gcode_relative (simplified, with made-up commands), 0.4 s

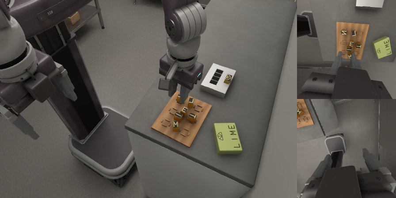R 314 -284 236, 0 1 -100, 0 -100 -1, 94. L 476 -29 117, 0 1 -100, 99 -11 -1, 27. Camera 620 -372 577, -36 49 -79, 85 53 -5

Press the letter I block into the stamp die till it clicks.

T1 G91 G1 X0.6 Y0.8 Z-0.1
T2 G91 G1 X5.4 Y-11.0 Z-29.2 A0.3 B0.0 C2.2 S27.0
